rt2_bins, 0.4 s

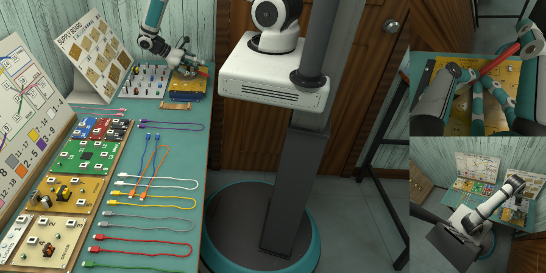R 405 -262 839, -72 -34 -60, 26 67 -69, 9, tips 0 -9 142, 89 -29 145, 6 11 146, -9 13 148, -89 -29 145. Base. Camera -31 914 1461, 24 -74 -62, -95 -32 1

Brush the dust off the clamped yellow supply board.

0 126 135 128 128 128 128 231 128 125 131 128 128 128 127 128 128 129 127 127 128 128 128 128 128 128
